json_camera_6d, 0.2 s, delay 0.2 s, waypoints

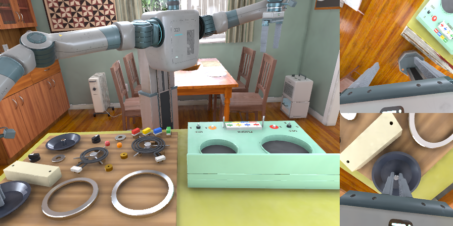R -510 259 667, 5 91 40, 50 33 -80, 17. L 498 -327 1119, 5 91 40, -72 31 -61, 128. Base. Camera 507, -5 -91 -40
{"right": {"position": [-0.510, 0.259, 0.667], "rotation": [0.867, -0.242, 0.436, 0.496, 0.328, -0.804], "gripper": 0.017}, "left": {"position": [0.498, -0.327, 1.119], "rotation": [0.688, 0.259, -0.678, -0.724, 0.314, -0.614], "gripper": 0.128}, "base": [0.000, 0.000, 0.000]}

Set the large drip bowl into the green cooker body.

{"right": {"position": [-0.511, 0.232, 0.655], "rotation": [0.864, -0.246, 0.440, 0.501, 0.322, -0.804], "gripper": 0.000}, "left": {"position": [0.498, -0.326, 1.120], "rotation": [0.688, 0.258, -0.679, -0.724, 0.313, -0.615], "gripper": 0.128}, "base": [0.000, 0.000, 0.000]}
